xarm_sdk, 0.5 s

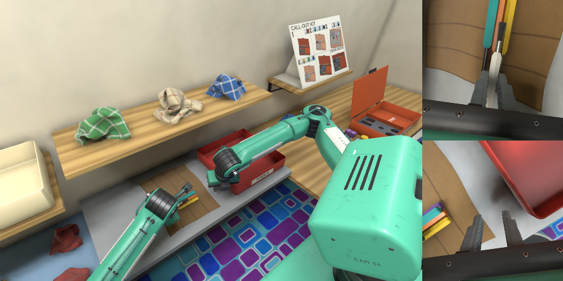R 540 -100 901, 30 -12 -94, -42 -91 -2, 30. L 578 107 886, 47 -24 -85, -87 1 -49, 15. Base. Camera 65 281 1605, 64 -46 -61, -59 -81 -1
right.set_servo_cartesian([539.8, -100.0, 901.4, -178.9, -19.1, -25.3])
right.set_gripper_position(229)
left.set_servo_cartesian([578.4, 106.5, 886.2, -149.9, -11.9, -97.3])
left.set_gripper_position(113)
base.move(0.0, 0.0, 0.0)

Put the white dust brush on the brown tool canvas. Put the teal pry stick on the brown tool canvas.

right.set_servo_cartesian([518.2, -116.1, 904.5, -179.5, -20.5, -7.2])
left.set_servo_cartesian([588.7, 47.0, 886.7, -149.7, -11.5, -97.7])
left.set_gripper_position(52)
base.move(-0.1, -0.1, 0.0)
